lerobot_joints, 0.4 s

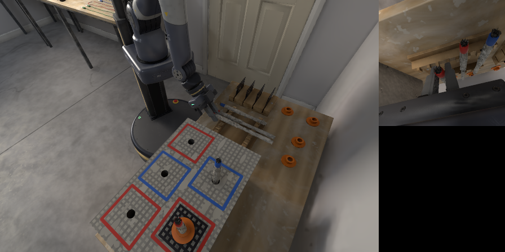R joints -3 54 119 -24 -35 5, 480 74 60, 60 26 -75, -39 92 1, 14. Torso joints 473. Base. Camera 850 -227 609, -56 27 -79, 50 86 -6
{"j1.pos": -2.9, "j2.pos": 54.2, "j3.pos": 119.4, "j4.pos": -23.7, "j5.pos": -35.1, "j6.pos": 4.6, "grip.pos": 13, "t1.pos": 473.3, "forward.pos": 0.0, "left.pos": 0.0, "turn_left.pos": 0.0}

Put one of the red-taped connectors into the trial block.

{"j1.pos": 0.1, "j2.pos": 36.7, "j3.pos": 120.6, "j4.pos": -18.0, "j5.pos": -24.7, "j6.pos": 12.1, "grip.pos": 0, "t1.pos": 473.2, "forward.pos": -0.2, "left.pos": 0.0, "turn_left.pos": 0.0}
